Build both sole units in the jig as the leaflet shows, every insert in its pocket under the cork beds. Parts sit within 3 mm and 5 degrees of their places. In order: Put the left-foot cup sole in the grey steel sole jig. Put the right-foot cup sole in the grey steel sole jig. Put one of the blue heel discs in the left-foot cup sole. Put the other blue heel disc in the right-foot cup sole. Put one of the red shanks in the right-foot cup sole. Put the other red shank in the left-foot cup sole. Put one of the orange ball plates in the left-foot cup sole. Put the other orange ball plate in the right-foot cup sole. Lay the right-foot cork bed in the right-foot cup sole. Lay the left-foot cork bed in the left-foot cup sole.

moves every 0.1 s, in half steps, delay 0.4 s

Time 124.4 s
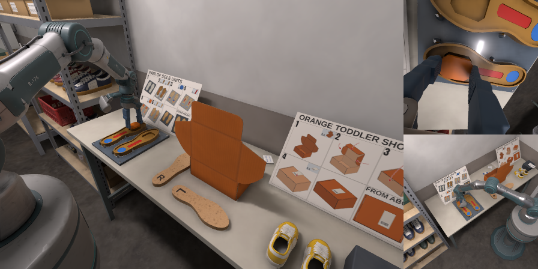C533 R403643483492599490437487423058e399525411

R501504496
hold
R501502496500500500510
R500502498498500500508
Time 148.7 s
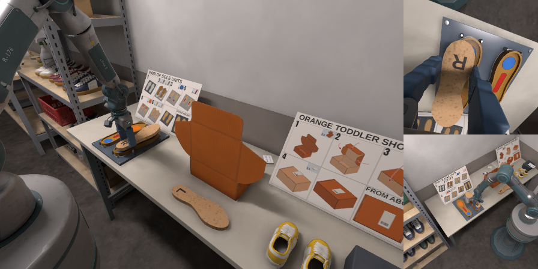C533 R407638448491599512423486563056e403492393

R498506493
R498504493
R496502491500500502500
R498504493497500503500
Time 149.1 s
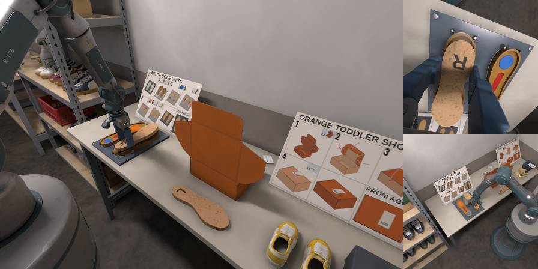C533 R405640451493599514423486563056e401494394

R499506496495500503500
R500504498495500505500
R500504500495500505500
R502504500495500505510
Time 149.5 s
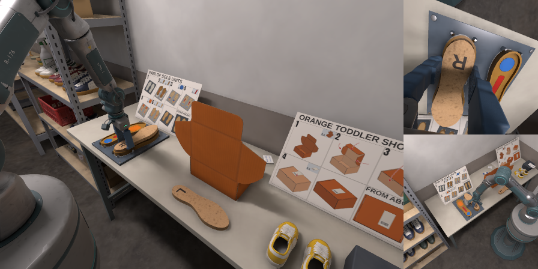C533 R404642450493599514423486563056e401494395

R500502500497500503509
hold
hold
hold
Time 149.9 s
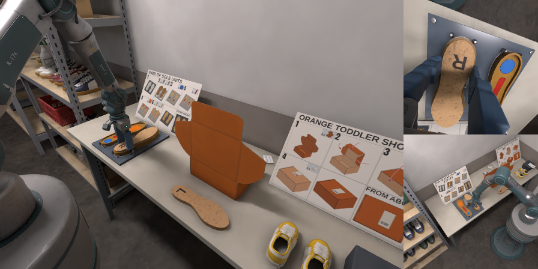C533 R404644449490599509424486563057e402496396

hold
hold
hold
hold
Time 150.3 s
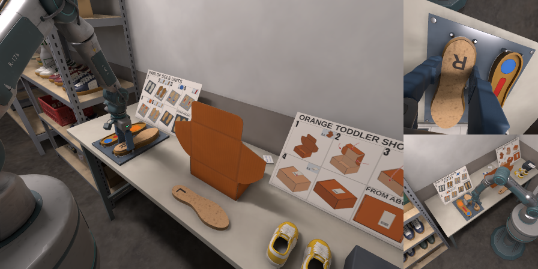C533 R404644450489599508424486564057e403497397

R500494500
R498490501
hold
hold
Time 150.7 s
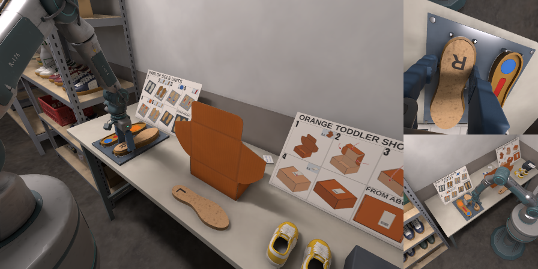C533 R404644450488599508424486564066e403497397

hold
R500484498
R503470495
R513452483502496500500
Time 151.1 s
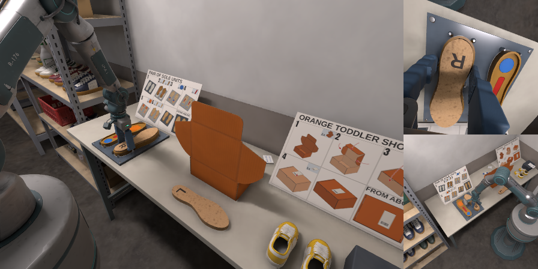C533 R404643450488599508424486564066e402497396

R529446466500490500500
R553448443500478500500
R573456423500468500500
R586466410500458500500
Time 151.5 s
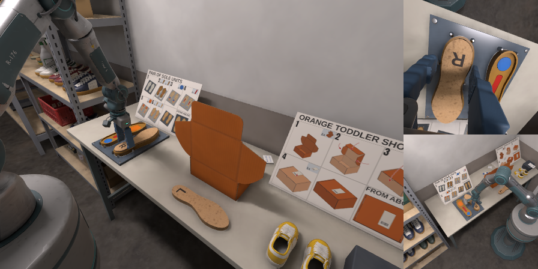C533 R404640450488599508424486564066e402495395

R592474403500452500500
R592482401500448500500
R590488401500446500500
R590492403499444498500
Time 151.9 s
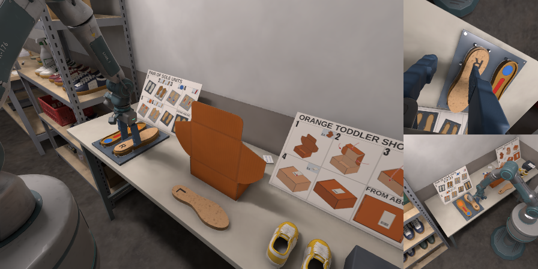C533 R413631440487599507416486552066e408486386

R590496403499442498500
R590500403499442498500
R590504403499442498500
R590506405499442498500
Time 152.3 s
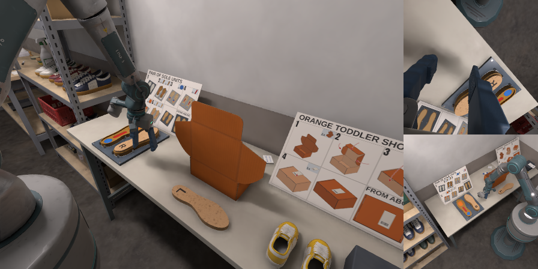C533 R434627419485599503402485515066e419480376

R590508405499442498500
R590514405499444498500
R590518405499446498500
R590524403499450498500
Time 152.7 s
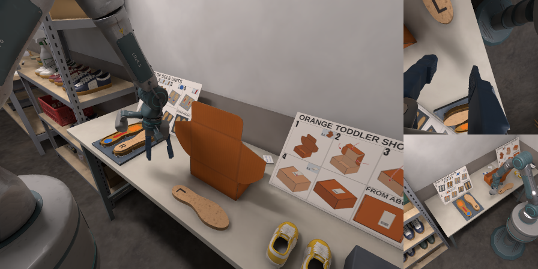C533 R451627402486599498403486480066e431479367

R590530405499454498500
R578542416499460498500
R564548433499470498500
R540544456499482498500
